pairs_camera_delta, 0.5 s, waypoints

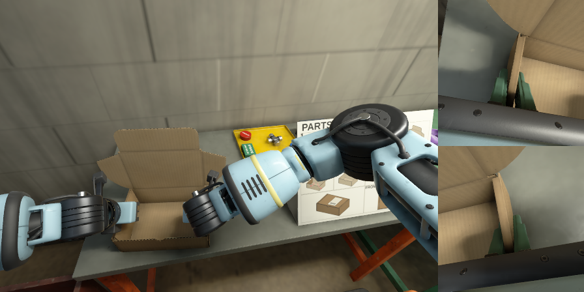R -34 191 592, -3 29 96, 100 -3 4, 9. L -258 188 573, -1 26 96, 100 -5 2, 13. Base. Head -10 40. Camera 553, 0 -77 -64

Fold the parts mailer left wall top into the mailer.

R: position x=+1 y=+2 z=+3 rotation rx=+1.4 ry=+0.1 rz=-0.1 grip=-9 | L: position x=-1 y=+1 z=+2 rotation rx=-0.5 ry=-0.7 rz=+0.8 grip=+9 | base forward=+0 left=+0 turn_left=+0.0 | head pan=+0.1 tilt=+0.0
